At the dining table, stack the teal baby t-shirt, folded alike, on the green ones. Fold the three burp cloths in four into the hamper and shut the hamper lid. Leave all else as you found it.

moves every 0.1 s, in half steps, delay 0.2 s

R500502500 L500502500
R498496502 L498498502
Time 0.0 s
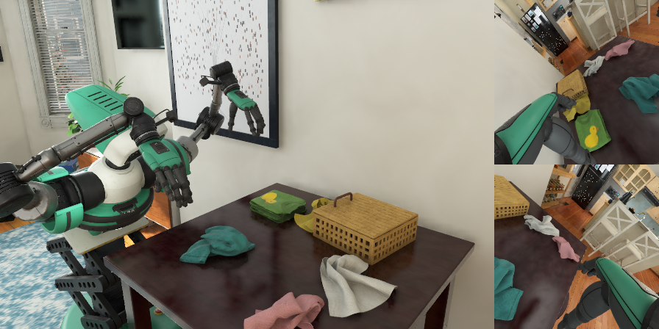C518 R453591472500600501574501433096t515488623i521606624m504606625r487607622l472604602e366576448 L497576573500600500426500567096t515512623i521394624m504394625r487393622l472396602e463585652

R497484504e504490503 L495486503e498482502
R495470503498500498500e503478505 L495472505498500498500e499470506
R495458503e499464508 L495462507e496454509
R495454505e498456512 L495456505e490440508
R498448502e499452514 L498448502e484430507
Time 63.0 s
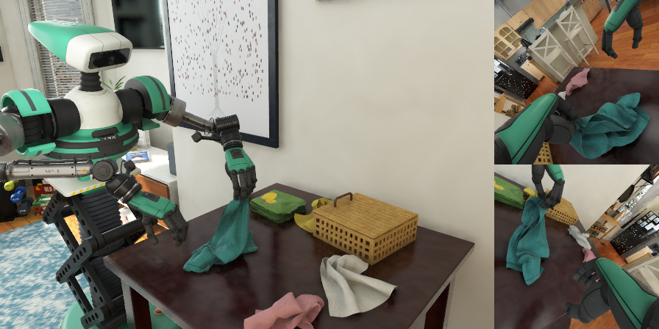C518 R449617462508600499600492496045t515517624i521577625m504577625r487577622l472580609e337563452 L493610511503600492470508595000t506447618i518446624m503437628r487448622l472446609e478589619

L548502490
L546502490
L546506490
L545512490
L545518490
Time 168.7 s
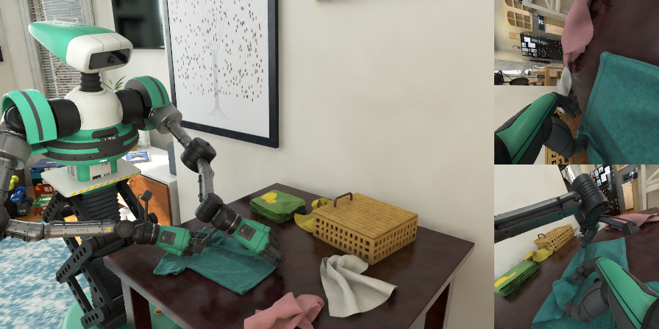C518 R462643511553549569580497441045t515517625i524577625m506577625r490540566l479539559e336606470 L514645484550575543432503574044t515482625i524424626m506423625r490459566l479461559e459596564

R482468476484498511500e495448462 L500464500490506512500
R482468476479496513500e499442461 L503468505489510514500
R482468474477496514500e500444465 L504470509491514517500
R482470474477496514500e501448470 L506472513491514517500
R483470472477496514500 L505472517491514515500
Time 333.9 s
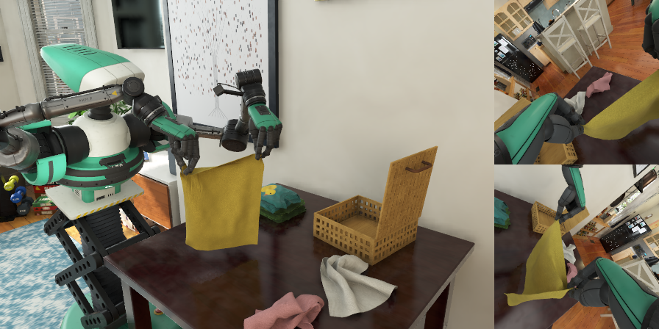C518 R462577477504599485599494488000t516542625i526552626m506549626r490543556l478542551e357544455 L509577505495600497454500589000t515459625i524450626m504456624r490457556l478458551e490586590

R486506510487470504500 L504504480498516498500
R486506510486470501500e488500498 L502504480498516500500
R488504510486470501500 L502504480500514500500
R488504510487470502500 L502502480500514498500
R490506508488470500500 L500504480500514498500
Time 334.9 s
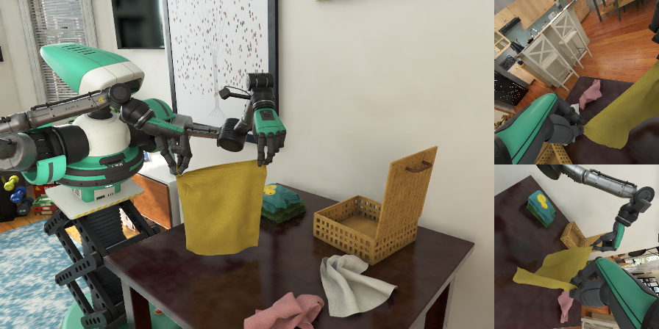C518 R456578481520592466589498546000t515541625i526552626m506549626r490543556l478542551e350549452 L510578494497600499481500598000t515459625i524451625m504456624r490457556l478458551e488583581

R491506506492470490500e477516494 L498504479500514498500
R491506506492470490500e478512496 L496504479500514498500
R491506506492470490500 L498506479500514500500
R490506508492470490500 L498504479498514500500
R493508507492472490500 L498504479498514498500
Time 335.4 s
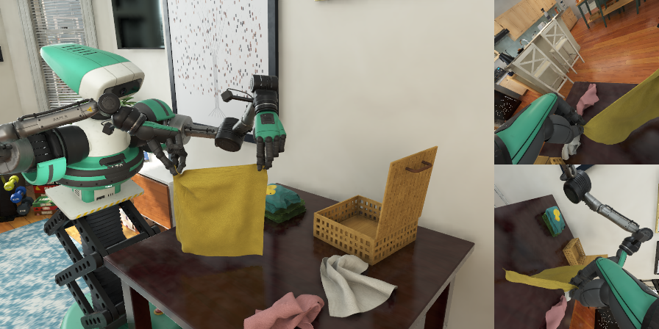C518 R454579483539586467572494569000t515541625i526552626m506549626r490543556l478542551e344555450 L510579488498600500495500600000t515459625i524451625m504456624r490457556l478458551e487581575

R493508507492472490500 L496506479500514498500
R493508507492470490500 L496506479500514500500
R493508507492470490500 L496506477500514500500
R495508507492470490500 L496506477500514498500
R497508508490470490500 L496506479500512498500
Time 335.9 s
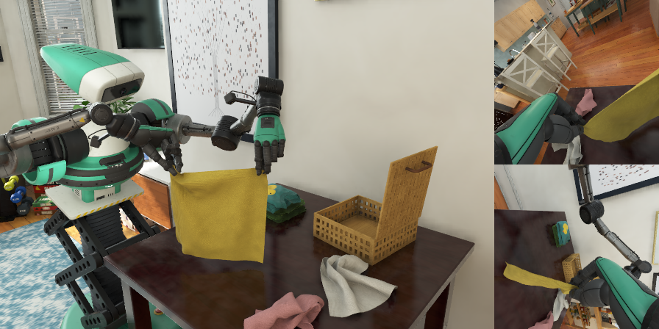C518 R453580485555579473550495587000t515542625i526551626m506549626r490543556l478542551e340561448 L509580482499600500508500600000t514459625i524451625m504456624r490457556l478458551e484579569

R497508506491474492500 L495506481498512498500
R497508504493476493500 L495506483498512498500
R497506504495480493500e500504500 L497506485500508500500
R497506504497486495500 L496504489500506500500
L497502495
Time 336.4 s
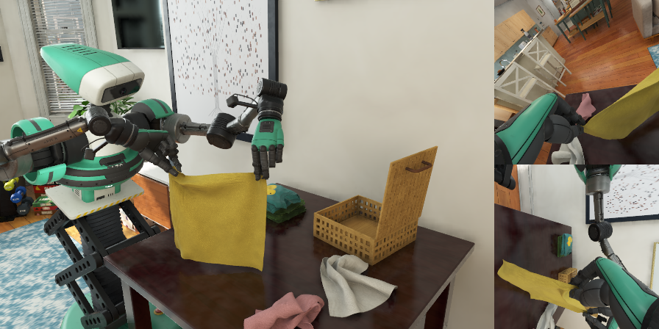C518 R452582487567572483526498597000t515542625i526551626m506549626r490543556l478542551e339566448 L508582476500600500519500598000t514459625i524451625m504456624r490457556l478458551e481575563

R500502502498498500500 L500502500
hold
hold
hold
hold
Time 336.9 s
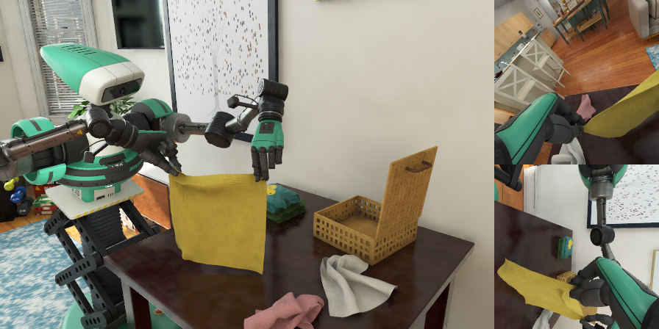C518 R452582487569571485522500598000t515542625i526551626m506549626r490543556l478542551e338567448 L508582475500600500521500598000t514459625i524451625m504456624r490457556l478458551e480574562

hold
hold
hold
hold
hold
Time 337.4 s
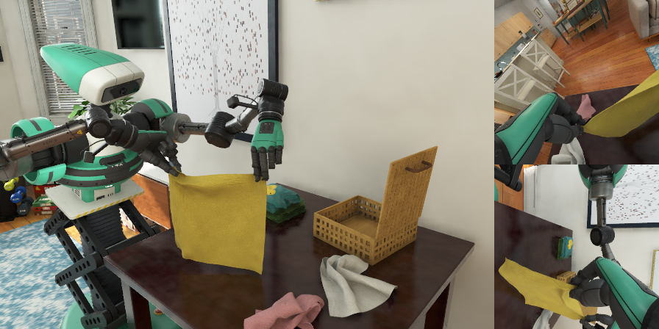C518 R452582487569571485522500598000t515542625i526551626m506549626r490543556l478542551e338567448 L508582475500600500521500598000t514459625i524451625m504456624r490457556l478458551e480574562

hold
hold
hold
hold
hold
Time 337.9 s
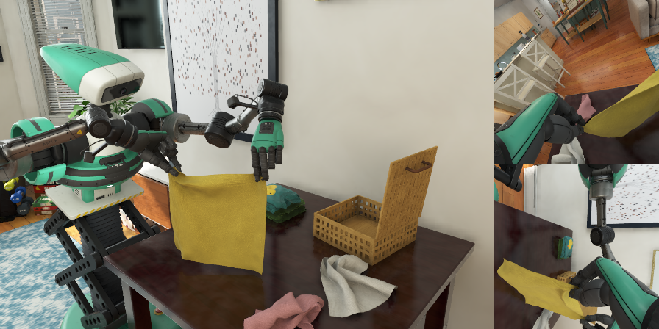C518 R452582487569571485522500598000t515542625i526551626m506549626r490543556l478542551e338567448 L508582475500600500521500598000t514459625i524451625m504456624r490457556l478458551e480574562

R501508504 L499506504
R502516511 L501512508
R503524515 L503518515
R503528517 L505522519
R504532521 L504526521
R504534523 L506526523
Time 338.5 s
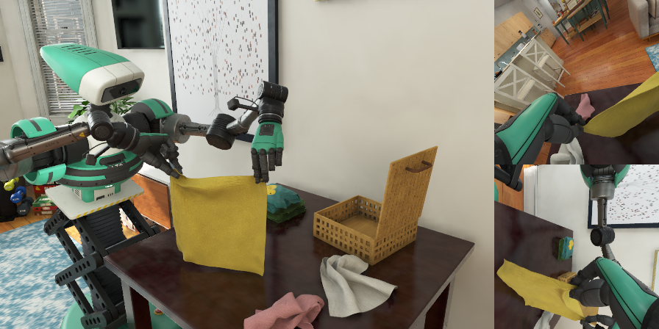C518 R453585489569571485522500598000t515542625i526551626m506549626r490543556l478542551e339567447 L508584476500600500521500598000t514459625i524451625m504456624r490457556l478458551e481576563

R506534525 L506528523
R505534527 L506528525
R505534527 L505528527
R505534527500502500500e512494500 L507528528
R505532527 L507530528
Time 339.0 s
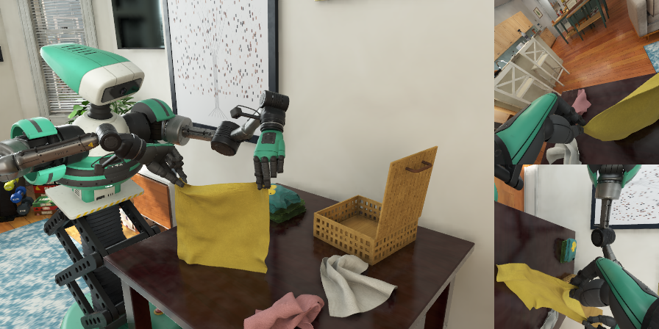C518 R454593495569571485522500598000t515542625i526551626m506549626r490543556l478542551e341569447 L510591483500600500521500598000t514459625i524451625m504456624r490457556l478458551e484584570

R505532527 L505530529
R505532529500502500500 L505528529
R505532529 L505528529
R505530529500502500500 L505528529
R507530530 L507528530
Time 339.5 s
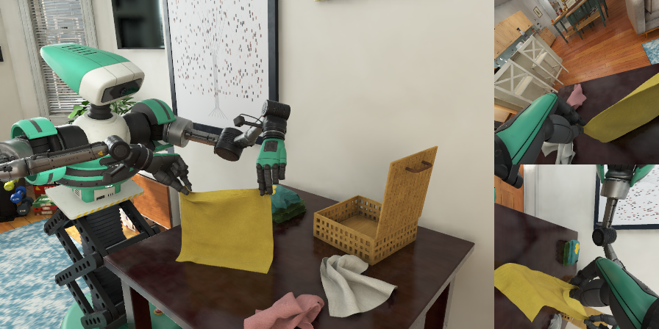C518 R456601502569571484523500597000t515542625i526551626m506549626r490543556l478542551e345569447 L512597490500600500521500598000t514459625i524451625m504456624r490457556l478458551e486591578

R507530530500502500500 L507528530e507510532
R505530531 L507526530
R505528531500502500500e524496502 L507526532
R507530532500504500500 L507526532
R507528532 L507528532
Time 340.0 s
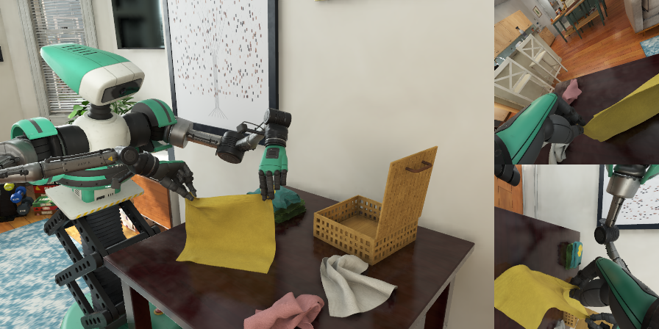C518 R457609510568571483525500597000t515542625i526551626m506549626r490543556l478542551e352570447 L513605497500600500521500598000t514459625i524451625m504456624r490457556l478458551e487596587

R507528532498502500500 L507526532
R507528532 L507526532
R506528534500502498500 L507526532
R505526531 L507524530
R505522527500502500500 L507520528
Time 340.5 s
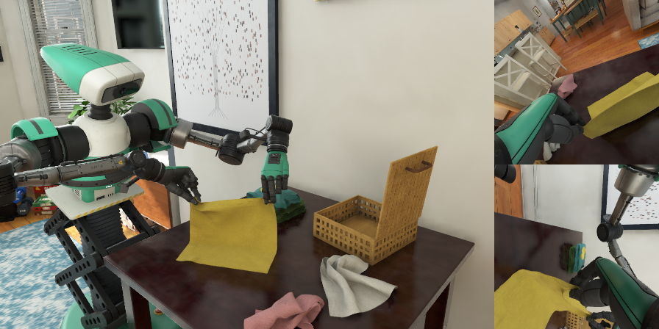C518 R459617519568571480527500596000t515542625i526551626m506549626r490543556l478542551e360573448 L515612507500600500521500598000t514459625i524451625m504456624r490457556l478458551e487601596

R504516521 L504516521
R503512517500502500500 L503514517
R501508508
L500504502
hold
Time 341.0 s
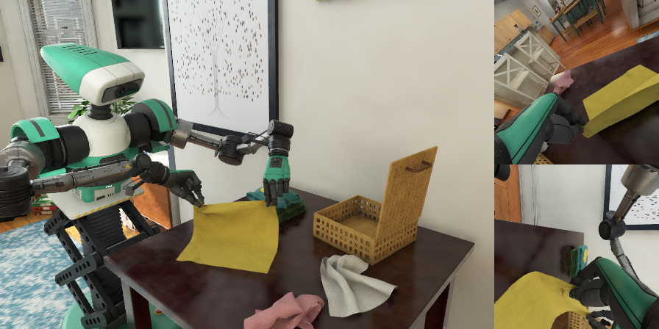C518 R461621526568571479529500596000t515542625i526551626m506549626r490543556l478542551e367578450 L517617514500600500521500598000t514459625i524451625m504456624r490457556l478458551e487604602

hold
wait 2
R500502498502504500500 L499502494
R499504496502508500500 L496504487502502498500
R497506493504512501500 L493508481504502499500
R498506489506514499500 L492508476506502499500
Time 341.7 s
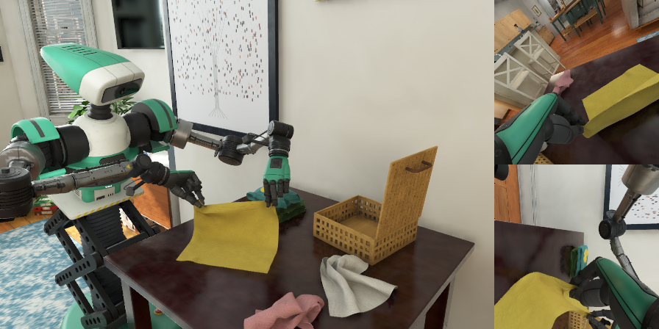C518 R461622526567571479530499595000t515542625i526551626m506549626r490543556l478542551e367579450 L517617513500600500521500598000t514459625i524451625m504456624r490457556l478458551e487604602

R498508487506518499500 L493510472506502499500
R498508487506520501500 L491512470506502499500
R497510485508518501500 L491514470506502499500
R497512485508518501500 L491514470505504497500
R495512483508518499500 L491516470505504497500
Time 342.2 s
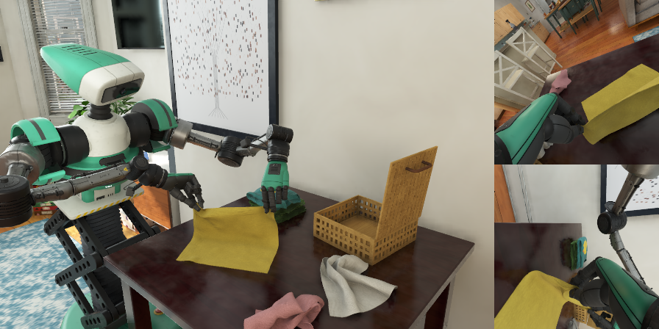C518 R460623523563573473544495590000t515542625i526551626m506549626r490543556l478542551e365584450 L515619507501600505523495597000t514459625i524451625m504455624r490457556l478458551e487603594

R495514483508516499500 L491516472506502499500
R493516481508514499500 L491520472506502499500
R494516479508514499500 L491520472507502497500
R494518477508514501500e480506496 L490522474507502497500
R492520476508514501500e480504496 L492522476505502497500
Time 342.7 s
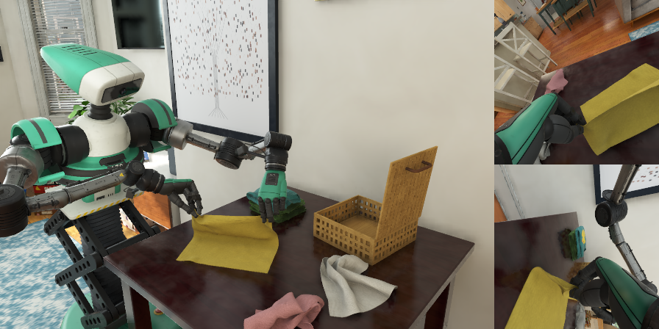C518 R459626519559575470556489582000t515542625i526551626m506549626r490543556l478542551e361590450 L513623500502599511526489596000t514459625i524451625m504455624r490457556l478458551e486602586

R492522476508514499500 L492524476505502497500
R492522478508512499500 L492524476506502499500
R492522478508512499500 L490524476506502499500
R491522480508514499500 L490526476507502497500
R493522481508514499500 L492526478507502497500
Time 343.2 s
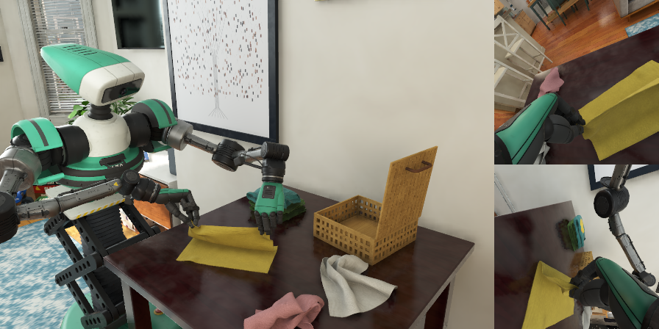C518 R457631512555578468567483573000t516542625i526551626m506549626r490543556l478542551e354594449 L511629493505599516527483595000t514459625i524451625m504455624r490457556l478458551e484601578

R493522481509512497500 L492526478507500497500
R493524481509514496500 L492526478507500497500
R493524482509514496500 L492526478509502497500
R493524482509514496500 L494526479509502497500
R495526485507512495500 L494528479509502496500
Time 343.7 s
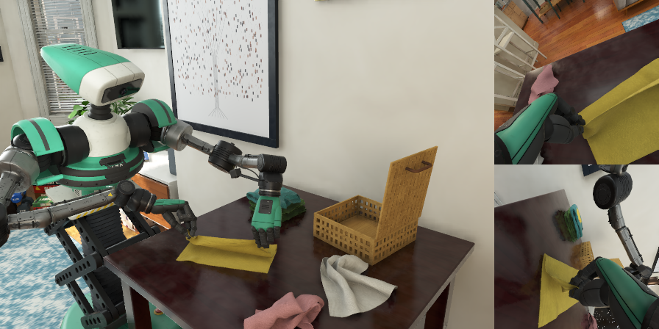C518 R455637506552579468575475561000t516542625i526552626m506548626r490543556l478542551e348599450 L509636486507597524528475593000t514459625i524451625m504455624r490457556l478458551e481600570

R494524487507512495500 L493528481507502497500
R494522487507512495500 L495524485507500497500
R496518489507508497500 L496520489505500497500
R497514493505506497500 L496514491502500498500
L497508495
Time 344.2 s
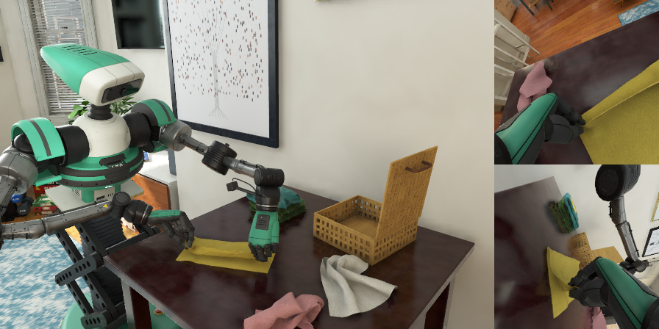C518 R453643501551580468581468550000t516542625i526552626m506548625r490543556l478542551e342605452 L507643481509595531528467590000t514459625i524451625m504455624r490457556l478458551e476598561

R500504500
hold
R500502500
Rt501520492i496490496 L500502500
R496502499t500511495i497496498m500499497r500500502l501499501 L500502498t502489495i499504498m502499499r500501502l500500501
R494502497t499495499i499508500m500512500r500499504l501497503 L499504494t501505499i501490501m502487501r500501503l501502505
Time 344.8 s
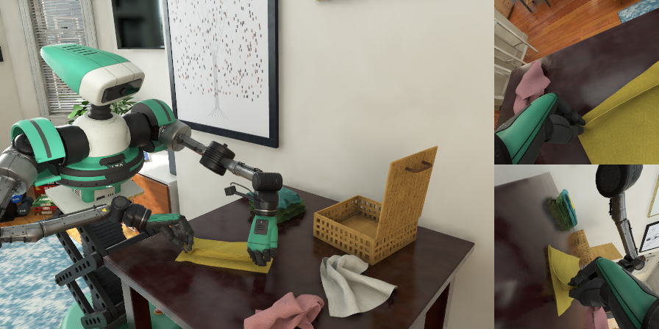C518 R453645500552580468582466547000t516542625i526552626m506548625r490543556l478542551e341607453 L507645480510594532528466590000t514459625i524451625m504455624r490457556l478458551e475598560

R494504497t499483499i499516500m500520500r500499506l501498507 L497504493t500516500i501482501m501477502r500502508
R494504497t499481500i500516499m500519501r500499504 L497502493t500519500i500482500m502477501r500501505l501502506
R494502497i499511499l500500504 L499502494i499486499m501486500
R494502497t500495500i499504499m500504500r500500502 L497502493t500505500i499495499m501496500r500500502
R494502499i499500500l500500502 L497502495r500500502l500500502
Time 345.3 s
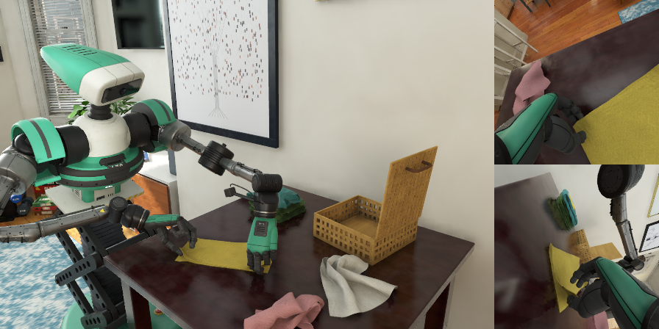C518 R452645500552580468582466547026t515527624i525568626m506568625r490541562l479539558e339606453 L506645479510594532528466590026t515473624i525433626m506432625r490459563l479461557e474597558

R494504499m500499500r500500502 L499502496r500500502l500500501
R494504497r500500502 L499502494r500500502
R494502497 L497504493
R494502497r500499501 L497504493
L499504496502500500500
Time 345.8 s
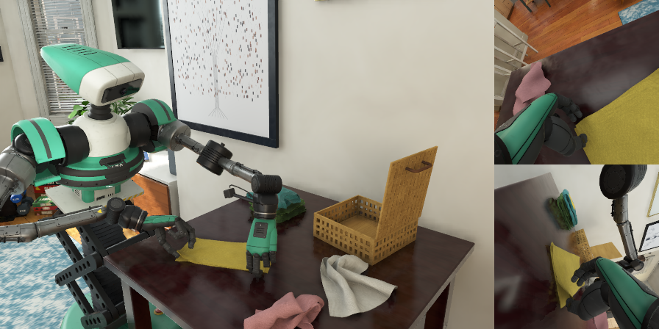C518 R451645499552580468582466547030t515524624i523569625m506569625r490541565l479539560e337606453 L506645477510594532528466590031t515476624i524430625m507430625r490460566l478461560e473596556

R498502500
R498502500
hold
hold
R498492498501502504500t500497500i500503500m500503500 L499488496496496501500t500503500i500497500m500497500
R495480493503502509500t500495500i500505500m500505500 L497472493492492501500t500508500i500492500m500492500
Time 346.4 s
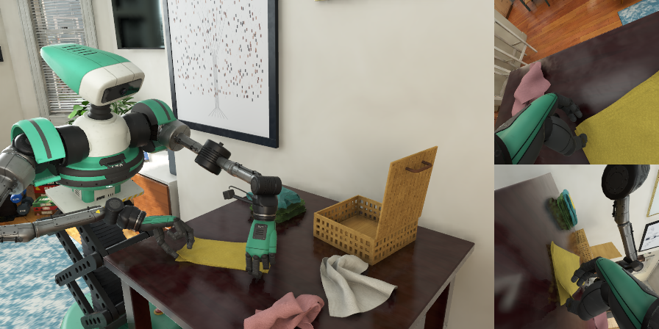C518 R450645498552580468582466547030t515524624i523569625m506569625r490540566l479539560e336605453 L506646476510594533528466590031t515476624i524430625m507430625r490460566l478461560e472595554

R494470487506502511500 L499464494487488502500t500509500i500491500m500491500
R493466484508504512500 L499462496485484503500
R491466480508510510500m500501500e498460487 L496464501486478501500
R490468476509514508500 L495468507488474500500
R493468472509514506500 L492472513490472500500e523512543
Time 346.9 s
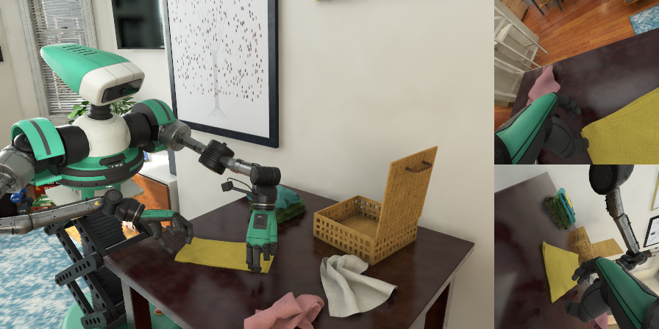C518 R448639496545584471585470544039t515520624i523574625m506574625r490540566l479539560e337600451 L505638475506597525520474594048t515484624i524422625m507421625r490460566l478461560e475596559

R493470470509514506500 L489474514490472500500
R495472469509514506500 L487476518490472498500
R495476469509516506500 L486478520490472498500
R498476467509516506500 L484480522490472500500
R496478465509514508500 L482482523490472500500
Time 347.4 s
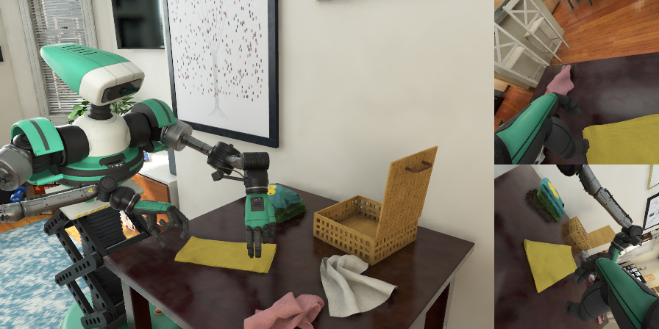C518 R446631489537589472591472531040t515519624i523574625m506574625r490540566l479539560e334592449 L503631477502599517498483599049t515485624i524421625m507421625r490460566l478461560e480601571

R496480465509514506500 L481486525490474500500
R498482465511516506500 L479488525490474500500
R498482465509514506500 L480492523490472498500
R496484467509514506500 L482494521490472498500
R496486467509516504500 L484498522492472501500
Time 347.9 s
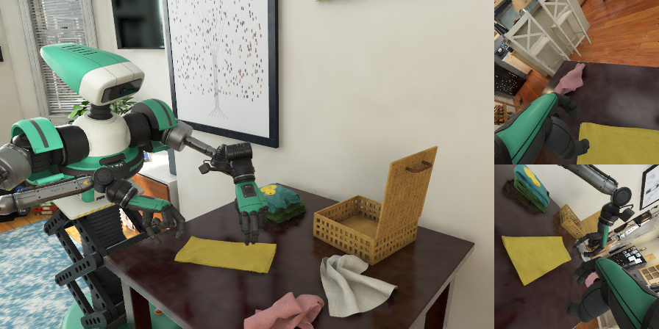C518 R445625480527593476596476516040t515519624i523574625m506574625r490540566l479539560e332588449 L498625483500600507472494596049t515485624i524421625m507421625r490460566l478461560e482607582

R495488469508516501500 L484500520496472501500
R493488468508514499500 L485502518498470500500
R493488468507514497500 L483504515500470498500
R493490468507514497500 L483504515500470498500
R493490468507514497500 L483504517500472500500e500498498
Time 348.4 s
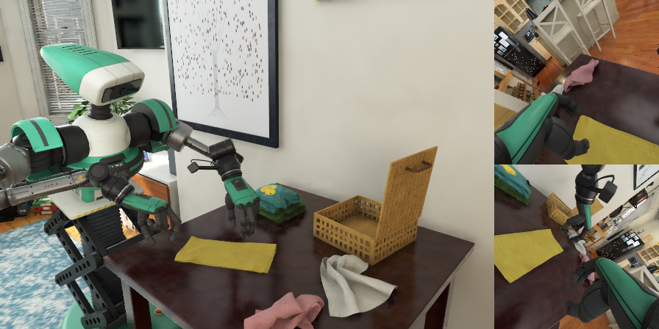C518 R444621471521596481598479500040t515519624i523574625m506574625r490540566l479539560e330586449 L493624488500600499447501585049t515485624i524421625m507421625r490460566l478461560e482611588

R495488469507516495500 L485506518500472500500
R493490470507516495500 L487506518500470500500
R493492470507514497500 L483508517500470500500
R493492468507514497500 L483508515500470498500
R493494468507516497500 L483510515500470498500
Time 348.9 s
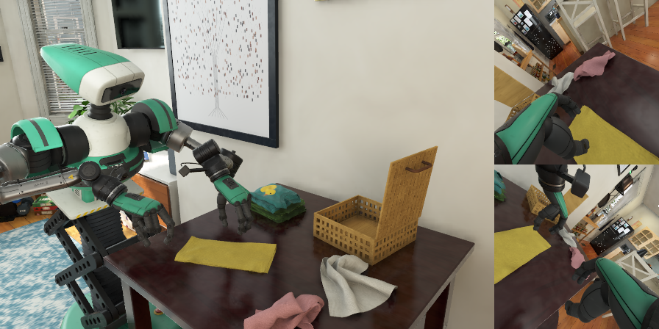C518 R442617461522596485595476483040t515519624i523574625m506574625r490540566l479539560e326585449 L489625493501600498423502564049t515485624i524421625m507421625r490460566l478461560e481612588

R493496470507514497500 L483512515500472500500
R495496473507512497500 L485514516500474500500
R496496475507512497500 L487514514500476500500
R495498481505510497500 L490514510500480500500
R497500485502508498500 L492512509500486500500
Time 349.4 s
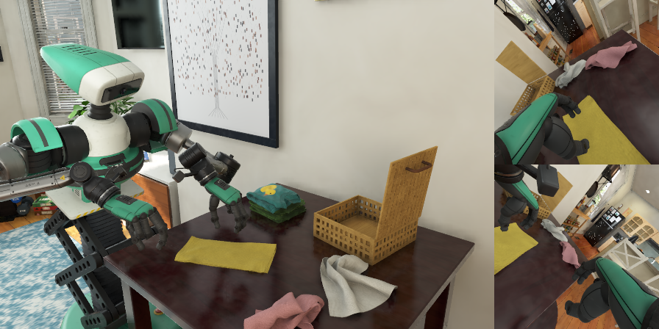C518 R441615453523597489592475469040t515519624i523574625m506574625r490540566l479539560e323584450 L484627497503600498409503541049t515485624i524421625m507421625r490460566l478461560e478615585

hold
hold
R500502500500500500500
hold
Lt500502500i500498500m500498500
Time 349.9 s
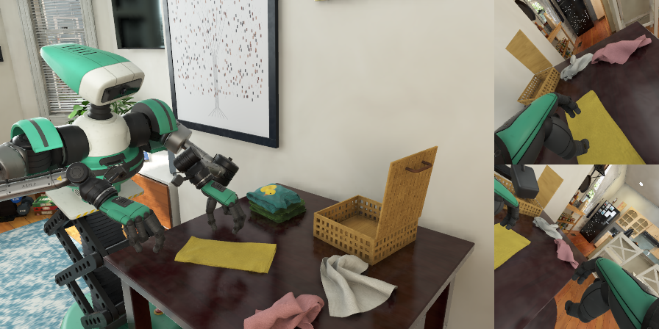C518 R440614450523597490589475463040t515519624i523574625m506574625r490540566l479539560e323584450 L483629499503600498405504531049t515485624i524421625m507421625r490460566l478461560e477617584

L500508502500498500500t500503500i500497500m500497500
L500516502
L500526502
L499532504
L499534504502498498500
L497534504e501502506
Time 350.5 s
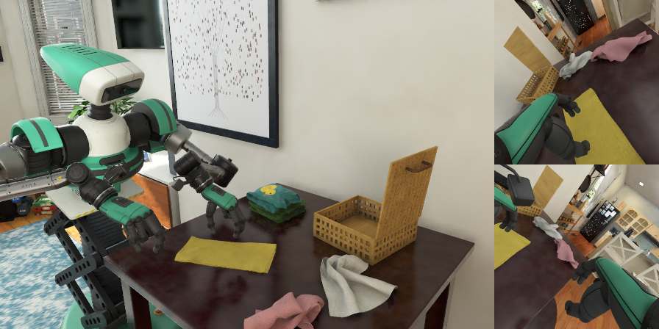C518 R440614450523597490589475463040t515519624i523574625m506574625r490540566l479539560e323584450 L483632499503600498405503530055t515488624i524418625m507418625r490460566l478461560e476618585

L498534502
L499534504500498500500
L499534504
L499534504
L498526502
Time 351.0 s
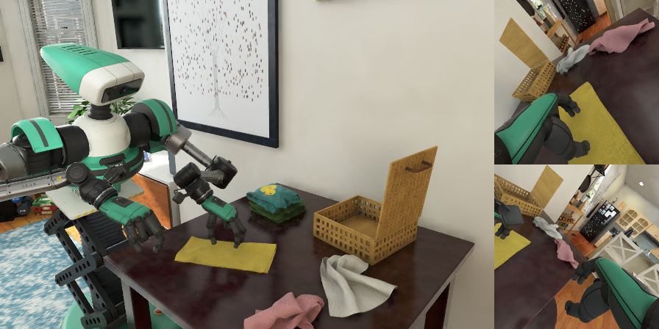C518 R440614450523597490589475463040t515519624i523574625m506574625r490540566l479539560e323584450 L482642500504600499404504529055t515488624i524418625m507418625r490460566l478461560e476620587

L500518502
L500510502
hold
L500502500
hold
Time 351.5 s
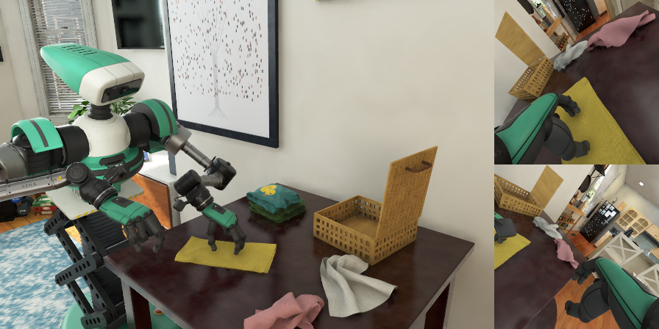C518 R440614450523597490589475463040t515519624i523574625m506574625r490540566l479539560e323584450 L482647501504600499404504529055t515488624i524418625m507418625r490460566l478461560e474622589

hold
L500506500
L500508500
L500510500
L500510500
L500510500
L500510500
R500502500
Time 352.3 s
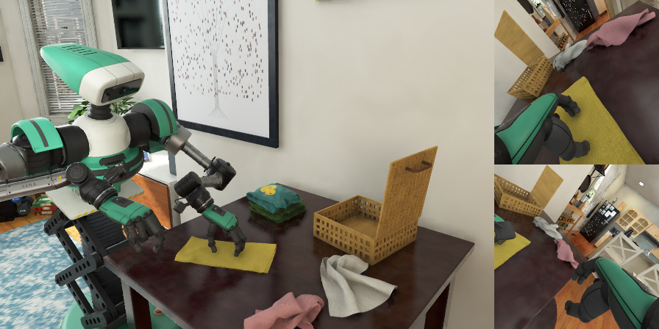C518 R440614450523597490589475463040t515519624i523574625m506574625r490540566l479539560e323584450 L482648501504600499404504529055t515488624i524418625m507418625r490460566l478461560e474623590

L500510502t501497500i500503500m500503500
Lt501495500i500502500m500502500
Lt501490500i500504500m500504499r500500498l501499498
Lt501497500i500501500m500501500r500501500l501500500
Lt501492500i500504500m500504500r500500498l500500499
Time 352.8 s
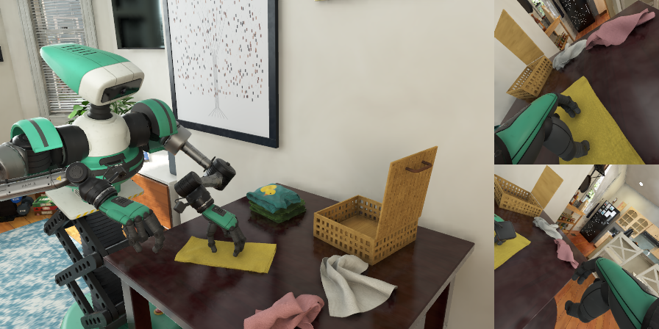C518 R440614450523597490589475463040t515519624i523574625m506574625r490540566l479539560e323584450 L482648501503600499404503529052t515487624i524420625m507420625r490460566l478461559e474623590

L502510500t500497500r500500501l500500501
Lt501494500
Lt500498500
Lt501495500i500502500m500502500
Lt501489499i500505499m500505499r500500498l500500498
Lt502482497i499508499m499508498r500500497l501500497
Lt502482497i499508499m499508498r500500497
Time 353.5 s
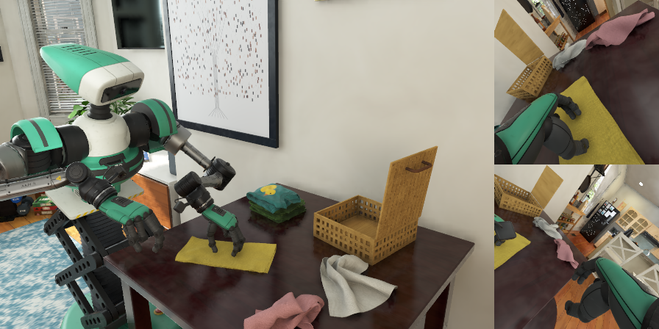C518 R440614450523597490589475463040t515519624i523574625m506574625r490540566l479539560e323584450 L482648501503600499404503529045t514485624i524425625m507425625r490460566l479461559e474623590

Lt501486497i499507499m500507499r500500497l501499497
Lt501491498i500506499m500506499r500500497
L500508502t500495499i500506499r500500497l500500498
Lt500500501i500504500m500502500r500500497l500500498
L498508502t499504502i500502500m500500501l500500498
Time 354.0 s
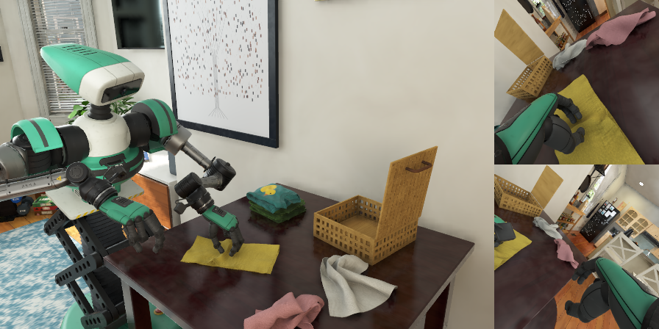C518 R440614450523597490589475463040t515519624i523574625m506574625r490540566l479539560e323584450 L482649501504600499404504529015t516465621i523434624m506435623r490460562l479460556e474623590

L498510500t499505503i500501501r500499498l500499498
Lt499505502m500499502
L498512502t499505502m500500501r500498500l500500501
L498512502r500499501
Lt500506501i501500500m500499500r500500502
Lt500507502i501498501m500497501r500500503l501501504
Lt499508502i501496501m500496501r500501504l500501503
